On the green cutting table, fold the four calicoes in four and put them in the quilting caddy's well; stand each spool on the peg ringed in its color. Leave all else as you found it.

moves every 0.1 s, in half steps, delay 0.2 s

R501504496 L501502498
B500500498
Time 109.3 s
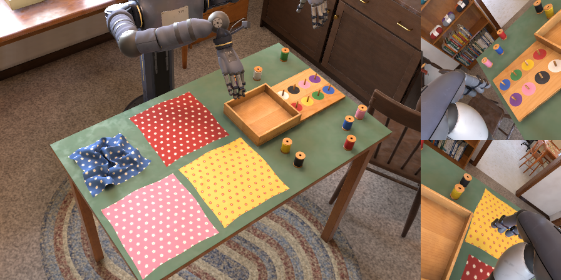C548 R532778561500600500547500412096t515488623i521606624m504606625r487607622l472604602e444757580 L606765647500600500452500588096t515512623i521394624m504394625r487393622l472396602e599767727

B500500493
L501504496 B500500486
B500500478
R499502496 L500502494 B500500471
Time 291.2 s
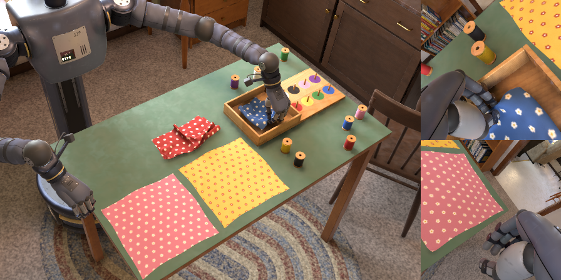C548 R419796442500600500588500452012t515533624i521560626m504560626r487561621l472563610e332778485 L569815557490598515442482579000t517454621i523441626m504443625r487449622l472446609e507771628

Lt498519503i500492500m500493500r500491500l500492500
Lt499510502i500495501l500495500
Lt500503500
hold
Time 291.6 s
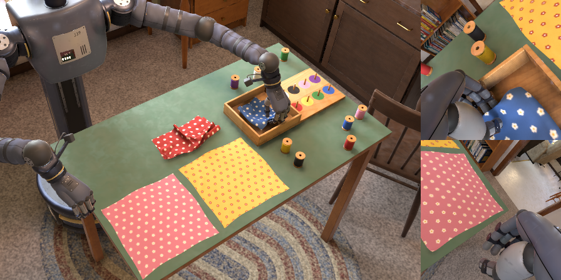C548 R419796442500600500588500452012t515533624i521560626m504560626r487561621l472563610e332778485 L569815558490598515442482579018t515469624i521436625m504436625r488439621l472435609e507771628

Lm500500501
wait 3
L500498500
L501494498498500499500
L501490496495500496500
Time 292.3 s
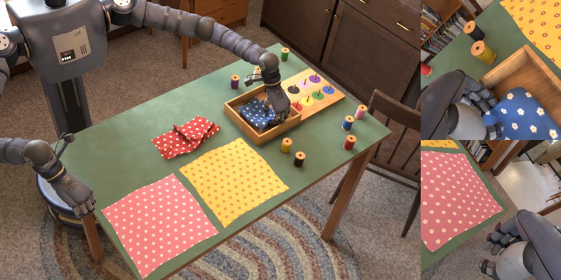C548 R419796442500600500588500452012t515533624i521560626m504560626r487561621l472563610e332778485 L569815558490598515442482579023t515472624i521434626m504434626r487434622l472432609e507771628

L503486497493500496500
L504484495491500495500
L507482492490500492500
L508480490488498492500
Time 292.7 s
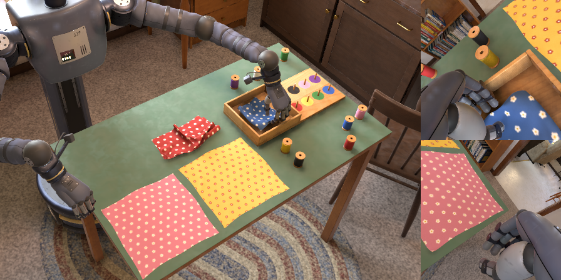C548 R419796442500600500588500452012t515533624i521560626m504560626r487561621l472563610e332778485 L570813557492599511442486580023t515472624i521434626m504434626r487434622l472432609e507770629

L508476490488500492500
L505474491488500492500
L504470493488500492500
L503474497492500493500
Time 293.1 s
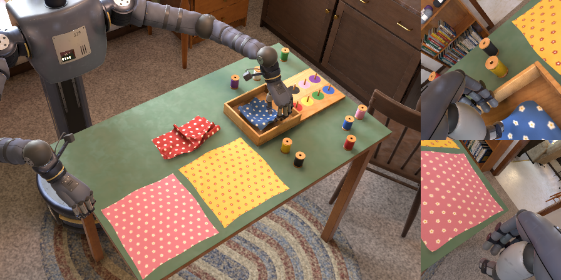C548 R419796442500600500588500452012t515533624i521560626m504560626r487561621l472563610e332778485 L572808554498600503441497581023t515472624i521434626m504434626r487434622l472432609e507770632

hold
hold
hold
hold
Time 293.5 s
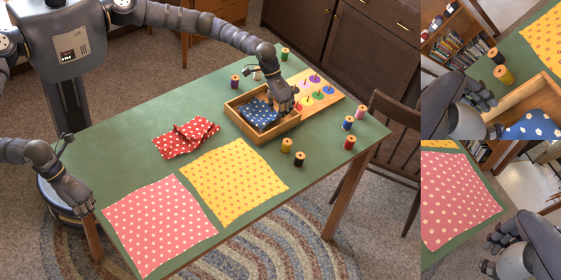C548 R419796442500600500588500452012t515533624i521560626m504560626r487561621l472563610e332778485 L572803553502600498441503581023t515472624i521434626m504434626r487434622l472432609e507770634

L494494498500502500500t500497501i500505500m500505500r500504500l500505500
L487486494499506502500t500496501r500505500
L478480484499508502500t500495500
L469478474500508500500t500496499i500504499m500502499
R500502500 L459478467500506500500t500498500i500501500
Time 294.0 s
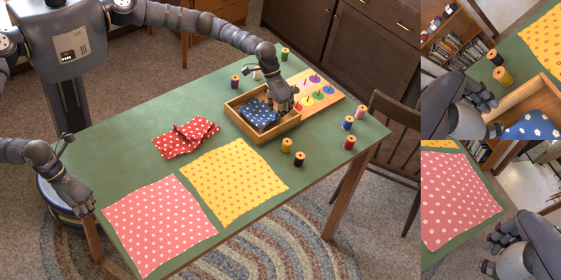C548 R419796442500600500588500452012t515533624i521560626m504560626r487561621l472563610e332778485 L571802553502600498442503582017t515470625i521438626m504438626r487437622l472436609e507769634

L448480459500506500500e501492492
L438484451502508501500i500499500e501490485
L432486445502508501500
L429488442500508500500
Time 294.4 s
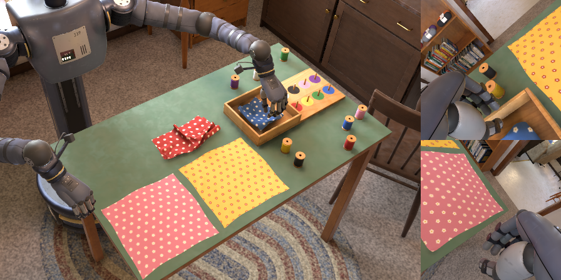C548 R420796442500600500588500452012t515533624i521560626m504560626r487561621l472563610e332778485 L563797546502600498447503584012t515467625i521440626m504440625r487439621l472437609e508768633

R500502500 L428492444500506500500
L428496444499506502500
L429500442501506503500
R506502502500502500500 L429502442502508501500
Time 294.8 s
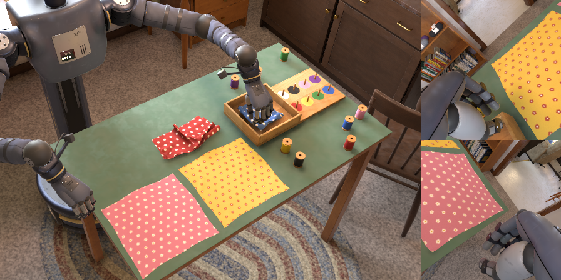C548 R420796442500600500588500452012t515533624i521560626m504560626r487561621l472563610e332778486 L550794535502600498451502587012t515467625i521440625m504440625r487439621l472437609e507768628

R513506505500504500500 L427504441500508500500
R522508510 L427506441500508500500
R529510514501502498500 L428508444500506500500e492500457
R533514514501504498500 L428510444500506500500e490498454
